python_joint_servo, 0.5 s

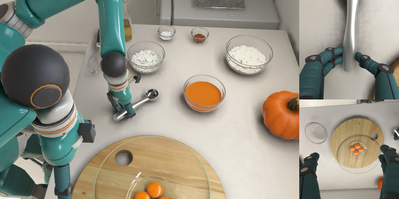R joints 169 80 -112 82 -52 115 124, 426 -315 356, 0 0 -100, 0 100 0, 126, tips 0 -75 146, 12 74 147, -12 74 147. L joints 133 48 -102 108 -74 70 35, 446 48 20, 5 5 -100, 68 -73 0, 21, tips 0 19 144, 12 -19 146, -12 -19 146. Torso joints 417. Camera 565 -531 834, -3 62 -79, 100 6 0
right.servo_j([2.951, 1.396, -1.959, 1.423, -0.914, 2.005, 2.170])
right.gripper.move(0.126)
right.move_thumb(0.000, -0.075, 0.146)
right.move_index(0.012, 0.074, 0.147)
right.move_middle(-0.012, 0.074, 0.147)
left.servo_j([2.314, 0.831, -1.783, 1.891, -1.286, 1.219, 0.605])
left.gripper.move(0.021)
left.move_thumb(0.000, 0.019, 0.144)
left.move_index(0.012, -0.019, 0.146)
left.move_middle(-0.012, -0.019, 0.146)
torso.move(0.417)

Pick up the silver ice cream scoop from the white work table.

left.servo_j([2.314, 0.832, -1.783, 1.891, -1.285, 1.219, 0.605])
left.gripper.move(0.041)
left.move_thumb(0.000, 0.030, 0.145)
left.move_index(0.012, -0.029, 0.146)
left.move_middle(-0.012, -0.029, 0.146)
